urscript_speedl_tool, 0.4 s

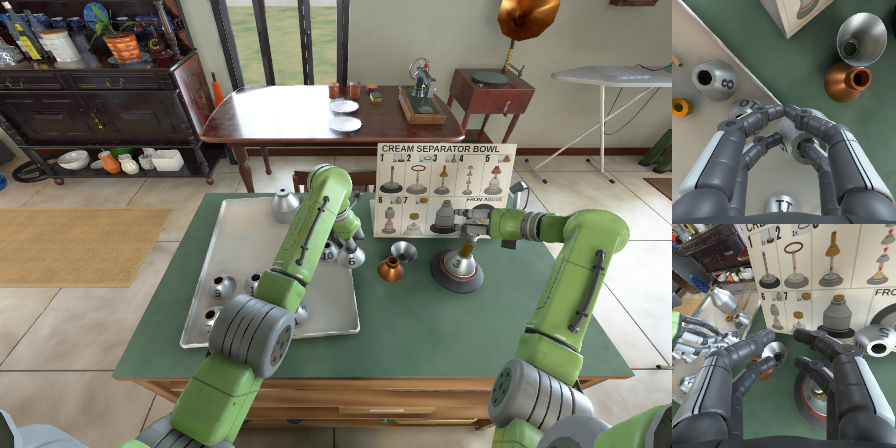R 321 490 492, -48 55 68, 87 34 35, 19, tips 18 -17 146, 18 18 146, -18 19 146, -18 -19 146. L 31 590 503, 18 96 21, 76 0 -64, 0, tips 18 6 146, 18 -7 146, -18 -9 145, -18 9 145. Base. Camera 694, 0 72 70, 100 0 0

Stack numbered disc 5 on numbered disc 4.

speedl(in_tool([0.014, -0.046, 0.061, -0.32, 0.08, 0.58]), a=5) # right
rq_move(219) # right
set_thumb([0.000, -0.004, 0.003]) # right
set_index([0.000, 0.004, 0.003]) # right
set_middle([0.000, 0.000, 0.004]) # right
set_ring([0.000, -0.001, 0.003]) # right
speedl(in_tool([0.000, 0.000, 0.000, 0.00, 0.00, 0.00]), a=5) # left
rq_move(255) # left
set_thumb([0.000, 0.000, 0.000]) # left
set_index([0.000, 0.000, 0.000]) # left
set_middle([0.000, 0.000, 0.000]) # left
set_ring([0.000, 0.000, 0.000]) # left
set_base([0.000, 0.000, 0.000])
